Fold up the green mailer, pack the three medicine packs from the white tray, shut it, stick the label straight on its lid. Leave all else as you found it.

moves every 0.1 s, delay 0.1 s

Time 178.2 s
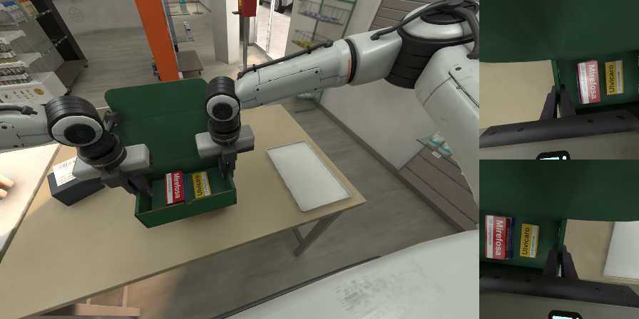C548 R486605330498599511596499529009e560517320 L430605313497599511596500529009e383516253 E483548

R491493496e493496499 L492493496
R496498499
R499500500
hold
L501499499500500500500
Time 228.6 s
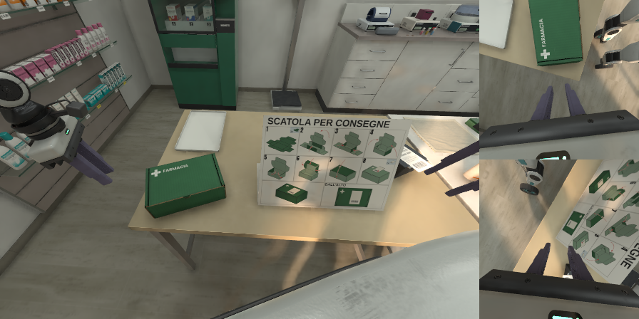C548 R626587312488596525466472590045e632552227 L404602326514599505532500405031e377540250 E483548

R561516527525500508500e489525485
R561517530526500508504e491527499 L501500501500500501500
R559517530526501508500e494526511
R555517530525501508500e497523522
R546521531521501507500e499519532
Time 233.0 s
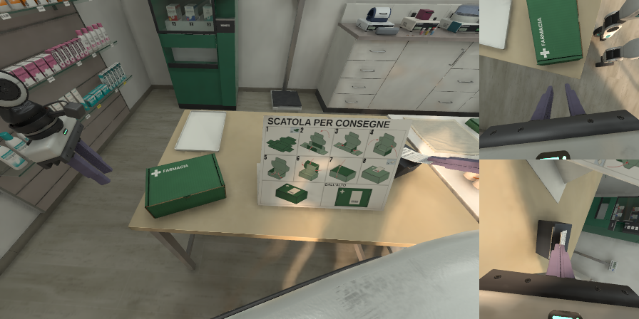C548 R663609352469557576479418553000e628570250 L404602326513599505532500405031e377540250 E483548

R506468483
R507464480
R508463479
R504466478498500499500
R496469477495500498500
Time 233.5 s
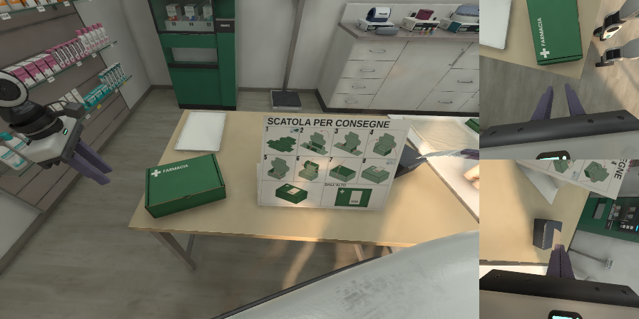C548 R666589339471560575478420555000e630564241 L404602326513599505532500405031e377540250 E483548

R479477475489499496500
R462485472483499494500
R452489470479500492500
R448491468477500492500e502485484
R447492468476500492500e504483495
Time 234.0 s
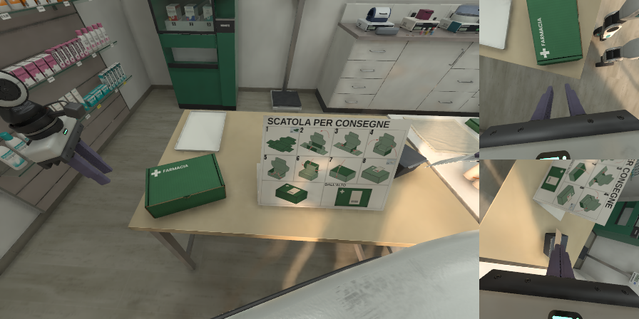C548 R643580323481585549469448579000e631558228 L404602326513599505532500405031e377540250 E483548

R448492469476500492500e507473500
R447492472477500492500e509460501
R445494477479499493500e509453508
R443496487484499495500e508470522
R442498496488500497500e507487536
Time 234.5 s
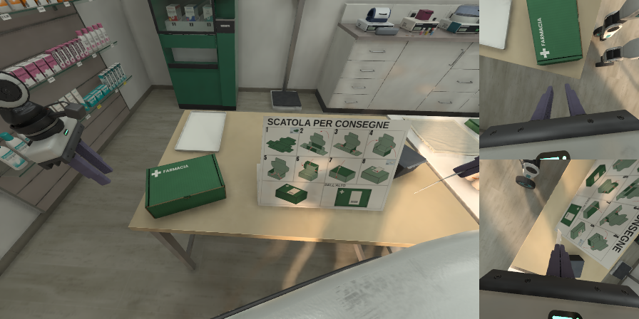C548 R614577311496599516464484592000e635540232 L404602326513599505532500405031e377539250 E483548

R441499505492500499500
R440499512494500500500
R439500515496500500500
R439501515497500500500
R440500515497500501500
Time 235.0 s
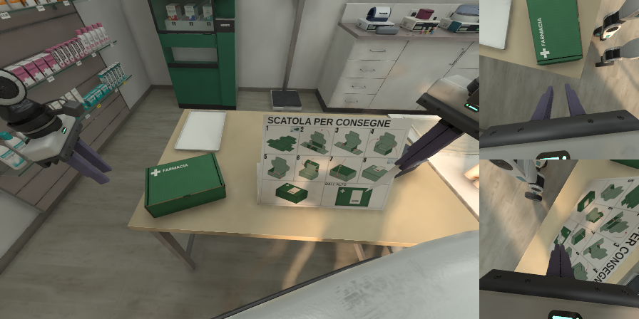C548 R584576317498600507464493593000e634534261 L404601326513599505532500405031e377540250 E483548

R440500515498501501500e479493560
R439500513501501501500e475491555
R439500510503500501500
R439500508505500503500
R439500507507501504500
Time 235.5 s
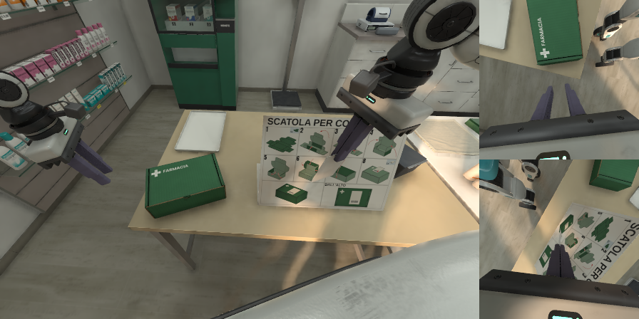C548 R547577324497599510466489593000e620531292 L404602326513599505532500405031e377540250 E483548

R439500506509501504500
R439500505510500504500e461494536
R439500505510500504500e458492533
R439501505510500505500e453494530
R440504506512500505500e453496526
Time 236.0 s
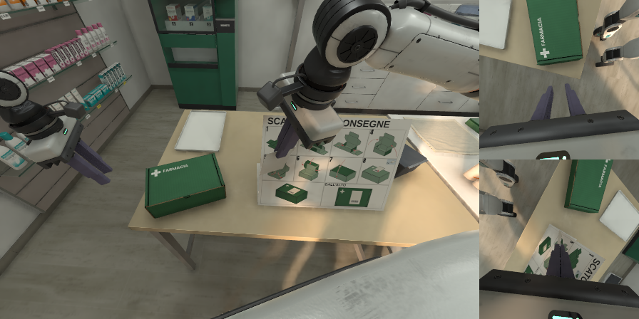C548 R516577326491596527467472590000e596528312 L404601326513599505532500405031e377540250 E483548

R442509508513500505500
R445514510516501506500
R447518511518501507500
R448520511519500508500
R449521511519500508500
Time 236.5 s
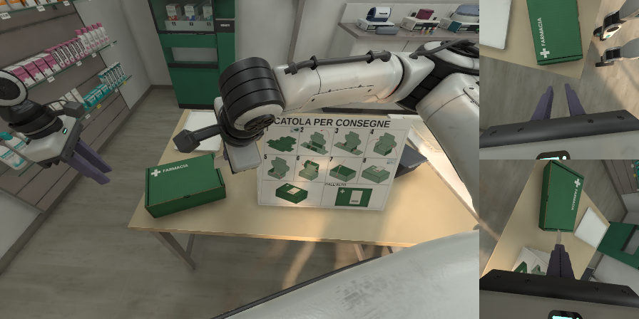C548 R486585331482582554473443578000e568531322 L404601326513599505532500405031e377540250 E483548

R449522512520500507500
R451522512520500507500
R459518510517499506500
R470513507512499504500
R485507505507500503500
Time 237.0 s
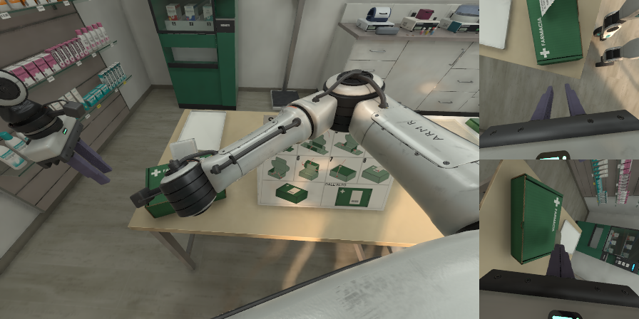C548 R461595335474559576481419556000e543541320 L404601326513599505532500405031e377540250 E483548

hold
hold
R501500501
hold
hold
R500500501
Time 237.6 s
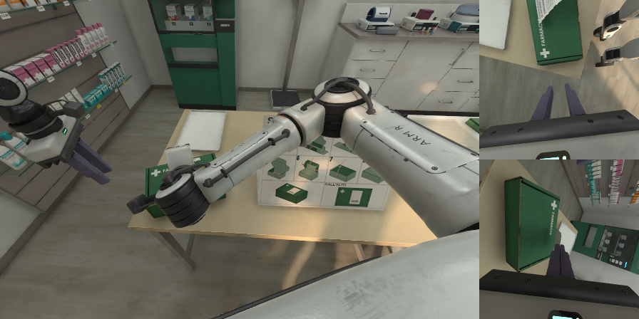C548 R461596336473557578482418554000e542542320 L404601326513599505532500405031e377540250 E483548

Re499496500
hold
hold
hold
R497508504 L506501503
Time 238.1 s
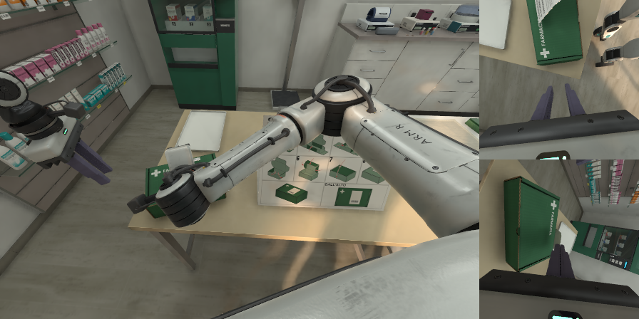C548 R460596336473557578482418554000e542541320 L404602326513599505532500405031e377540250 E483548

R494516506 L513502506
R497517503 L519504510499500501500
R500515499 L523505512
R502514495 L525505512500500501500
R502514493 L525505512500500501500
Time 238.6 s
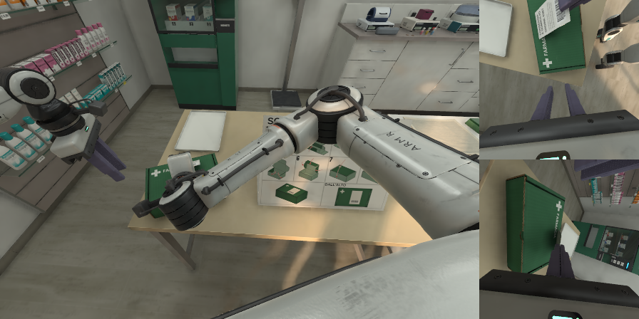C548 R459604337473557578482418554000e541546319 L415604331512599504532500405031e383541257 E483548

R502514493 L525505513500500502500e515498517
R502514494 L525505513
R502514495 L525504513500500501500
R502515495 L525505512
R501515496 L525505513500500501500
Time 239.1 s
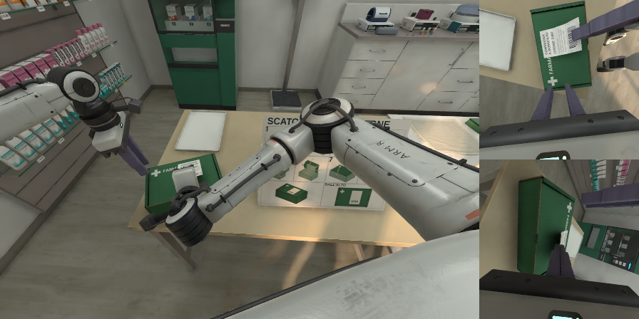C548 R461613333473557578482418554000e540551318 L430607339509600503532500405031e392541267 E483548

R501514496 L527506513500499501500
R501508498 L540508515
R501503499 L552511516e536503522
L548515514e536505520
L535518510e528508513
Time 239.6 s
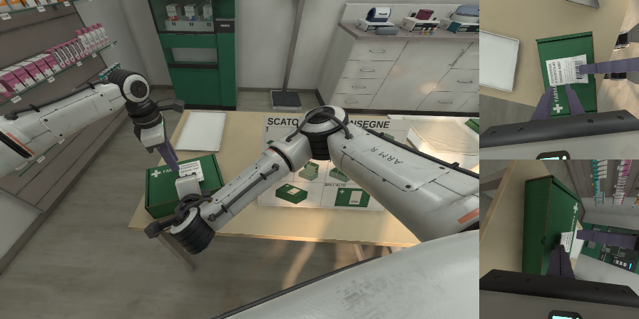C548 R460616332473557578482418554000e539554317 L451612346508600503533500406031e409544278 E483548

R500502499499500499500 L518521505e515509506
L505521502
L500514500
hold
L499507500
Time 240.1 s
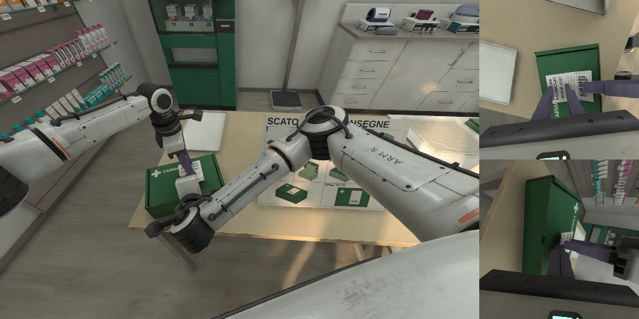C548 R461616333473557578482418554000e539554318 L455619348508600504533501406030e413547280 E483548

hold
R500500500499500500510
R500499500499500500508
R500498501500500500512
R499497502
R499496502500500500518e498493501
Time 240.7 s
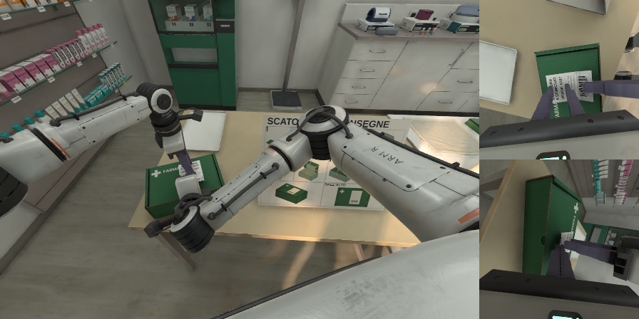C548 R460616333473557578482418554006e539554318 L455619348508600504533501406030e413547280 E483548

R499497502e498493501
R499496502e501497501
R502496496e502499501
R505495486
R507494481
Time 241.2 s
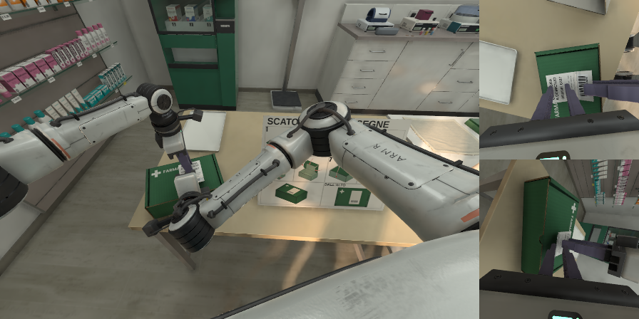C548 R461613330473557577482418554018e539552318 L455619348508600504533501406030e413547280 E483548

R508494480500500500520
R518497490492499498500 L500499499
R533500502481498495517 L501488497
R542497510476498495500e564475511 L503481493
R541491510475499496513 L504480488
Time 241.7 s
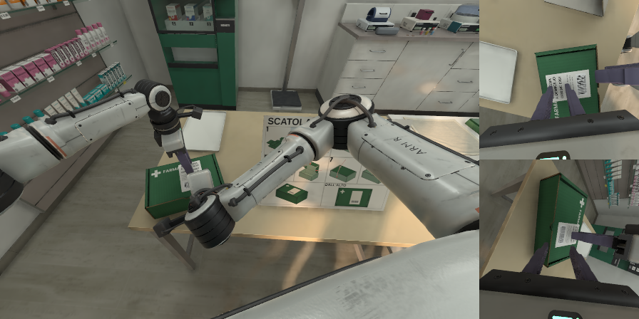C548 R477611327475578558475437574065e556546321 L456613345508600503533500406031e411544279 E483548

R536484512476500496500 L505489481
R532478515478501497514 L507499477
R530475516479502498500 L506508482
R529474516479502498508 L503514491
R524477514481502499500 L501518497
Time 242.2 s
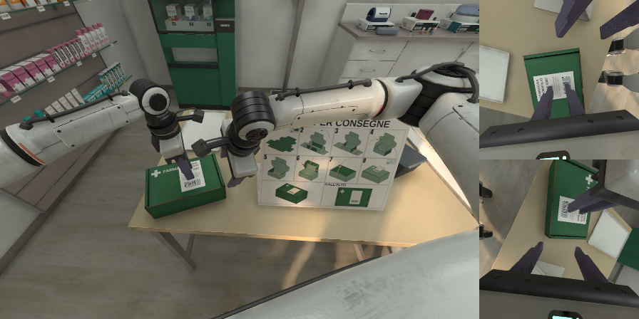C548 R493599335480595525475470592090e582535319 L459614337509600503533500406031e406546276 E483548

R519482510485502499500 L500519500
R512490506492501499500 L500514500
R504496502497500500500
hold
hold
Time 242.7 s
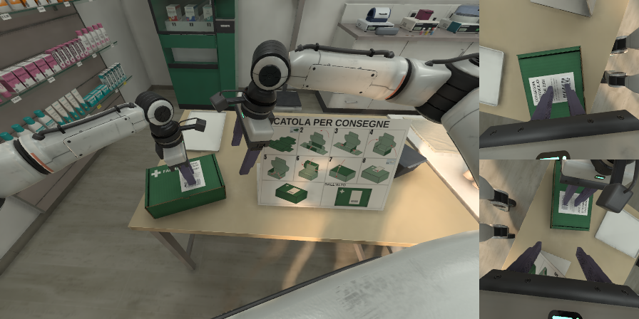C548 R499594338481597511476484596090e586533318 L459619337508600504533501406030e406548276 E483548

hold
R500501501
hold
R499501500
R499501500
hold
R500501501
hold
L500495500
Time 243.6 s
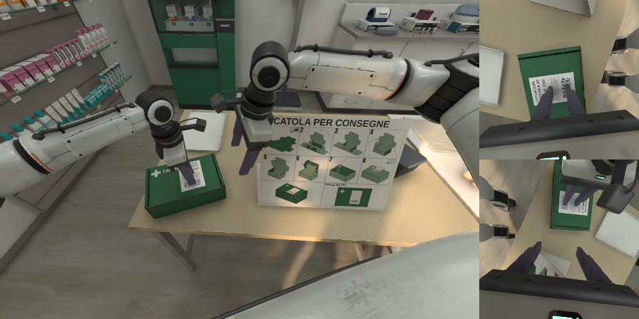C548 R498594338481597512476484596090e585533318 L459619337508600504533501406030e406548276 E483548

L499480500499500500509e499488501
L488471496500498500500e487482495
L472473488501495500523
L458479483501492500500
L449481481501490500531
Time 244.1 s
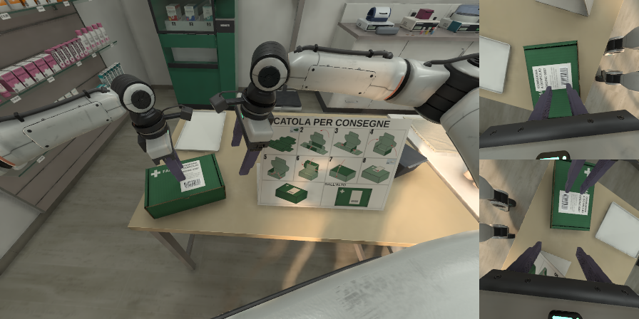C548 R498594337481597511476484596090e585533317 L448607333508600505540502408054e396542270 E483548

L447483479501490500500
L446483478501490500514e465491464
L446483479501490500500e468491461
L447483479501490500508e473492462
L454486481501491500500e479493466
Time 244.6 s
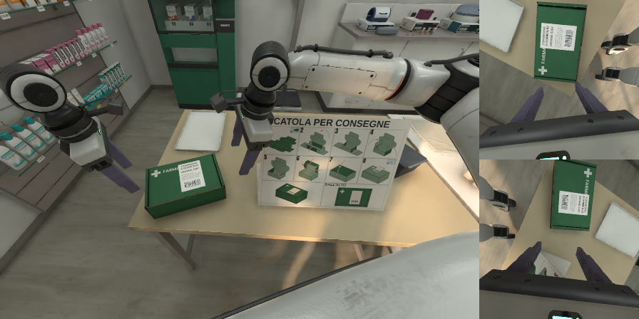C548 R498594337481597511476484596090e586533317 L415596320506599511558505419090e377538249 E483548

L464489486500493500500
L479493492500496500500
L492498497
hold
hold
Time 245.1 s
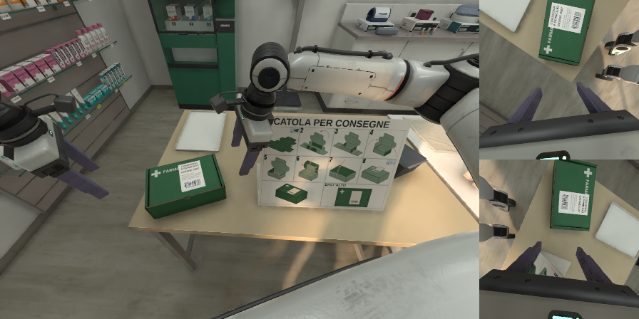C548 R498595337481597511476484596090e585534317 L408594317506599511563505422090e372537241 E483548

hold
hold
hold
hold
hold
